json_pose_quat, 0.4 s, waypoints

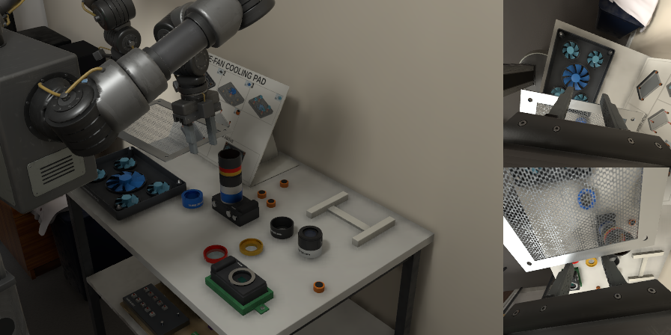R 436 -163 229, -1 -15 -99, 100 -5 0, 51. L 451 155 229, 1 15 -99, 100 -5 0, 51. Base. Camera -463 -1146 929, 64 59 -50, 67 -75 -3
{"right": {"position": [0.436, -0.163, 0.229], "rotation": [0.052, 0.722, 0.688, -0.055], "gripper": 0.051}, "left": {"position": [0.451, 0.155, 0.229], "rotation": [0.051, -0.722, -0.688, -0.055], "gripper": 0.051}, "base": [0.000, 0.000, 0.000]}

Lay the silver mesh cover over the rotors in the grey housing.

{"right": {"position": [0.438, -0.154, 0.230], "rotation": [0.042, 0.721, 0.690, -0.044]}, "left": {"position": [0.452, 0.146, 0.230], "rotation": [0.041, -0.722, -0.689, -0.045], "gripper": 0.050}, "base": [0.000, 0.000, -0.001]}
